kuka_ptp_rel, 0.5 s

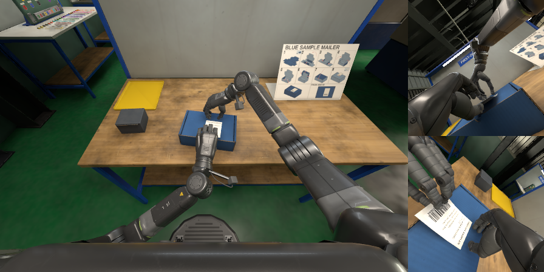R joints 56 14 -38 69 66 -82 -50, 559 -50 944, 8 0 -100, 15 99 1, 28, tips 14 26 124, 21 70 125, 4 69 126, -12 69 122, -27 71 109. L joints 7 9 -55 112 -70 -50 68, 437 -36 964, 84 -11 -52, -51 11 -85, 18, tips 15 -29 125, 21 -63 125, 4 -62 125, -12 -63 121, -28 -65 110. Torso joints 342. Base. Head 0 52. Camera 70 0 1427, 61 0 -79, 0 -100 0

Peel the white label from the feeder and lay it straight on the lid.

R: GRIP(29.5)
R: SET_thumb({thumb_x 0.0, thumb_y -1.3, thumb_z 0.7})
R: SET_index({index_x 0.9, index_y -1.5, index_z -0.1})
L: PTP_REL {A1 -0.16, A2 0.06, A3 -0.01, A4 -0.73, A5 -0.79, A6 0.30, A7 1.07}
L: GRIP(12.0)
L: SET_thumb({thumb_x 0.2, thumb_y -1.2, thumb_z 0.0})
L: SET_index({index_x 0.0, index_y 5.2, index_z 0.0})
L: SET_middle({middle_x 0.0, middle_y 5.7, middle_z 0.1})
L: SET_ring({ring_x 0.8, ring_y 4.0, ring_z -0.8})
L: SET_little({little_x 0.0, little_y 8.2, little_z -0.9})
